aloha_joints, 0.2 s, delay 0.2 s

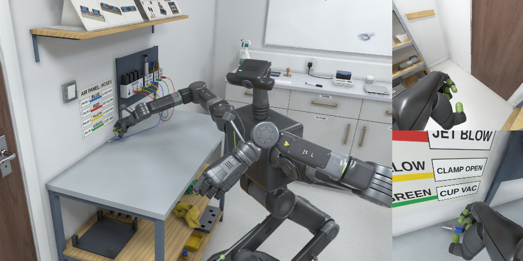R joints 76 102 -82 95 47 -47 115, 425 -699 33, 53 3 -85, 6 -100 0, 14, tips 17 26 106, 17 67 108, 7 43 74, -10 40 66, -22 39 60. L joints -12 107 53 120 95 -68 77, 462 277 283, 18 -45 -88, -93 -36 0, 13, tips 17 -27 106, 17 -67 107, 6 -44 74, -10 -40 66, -22 -39 59. Torso joints 181. Base. Camera 870 947 792, -45 -80 -39, -88 48 4
[-0.208, 1.873, 0.916, 2.090, 1.653, -1.186, 1.350, 0.14, 0.017, -0.027, 0.106, 0.017, -0.067, 0.107, 0.006, -0.044, 0.074, -0.010, -0.040, 0.066, -0.022, -0.039, 0.059, 1.324, 1.773, -1.436, 1.665, 0.827, -0.820, 2.015, 0.15, 0.017, 0.026, 0.106, 0.017, 0.067, 0.108, 0.007, 0.043, 0.074, -0.010, 0.040, 0.066, -0.022, 0.039, 0.060, 0.181, 0.000, 0.000, 0.000]

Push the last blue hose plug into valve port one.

[-0.208, 1.873, 0.916, 2.089, 1.653, -1.186, 1.350, 0.14, 0.017, -0.027, 0.106, 0.017, -0.067, 0.107, 0.006, -0.044, 0.074, -0.010, -0.040, 0.065, -0.021, -0.039, 0.059, 1.296, 1.751, -1.480, 1.608, 0.816, -0.735, 2.037, 0.15, 0.017, 0.026, 0.106, 0.017, 0.067, 0.108, 0.007, 0.044, 0.074, -0.010, 0.040, 0.066, -0.021, 0.039, 0.060, 0.181, 0.000, 0.000, 0.000]
